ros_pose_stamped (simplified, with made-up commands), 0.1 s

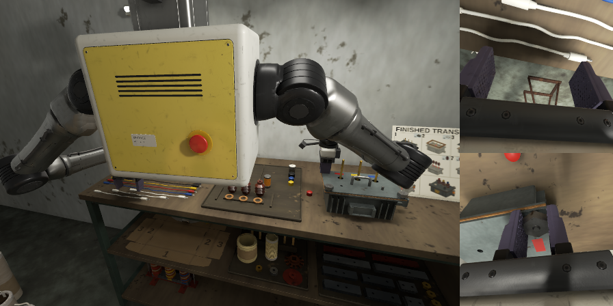R 485 -389 123, 0 0 -100, 100 -8 0, 27. L 311 440 60, 0 0 -100, 0 -100 0, 94. Base. Camera -451 -207 573, 90 22 -38, 22 -97 -4
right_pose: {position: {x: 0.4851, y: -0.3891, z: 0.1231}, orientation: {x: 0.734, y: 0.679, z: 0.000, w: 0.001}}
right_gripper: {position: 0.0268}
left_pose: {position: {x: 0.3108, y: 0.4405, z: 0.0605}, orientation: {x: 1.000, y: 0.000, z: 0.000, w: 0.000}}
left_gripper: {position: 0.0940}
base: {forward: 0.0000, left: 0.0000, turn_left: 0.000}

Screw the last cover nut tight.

right_pose: {position: {x: 0.4850, y: -0.3890, z: 0.1231}, orientation: {x: 0.727, y: 0.686, z: 0.000, w: 0.001}}
right_gripper: {position: 0.0378}
left_pose: {position: {x: 0.3109, y: 0.4405, z: 0.0606}, orientation: {x: 1.000, y: 0.000, z: 0.000, w: 0.000}}
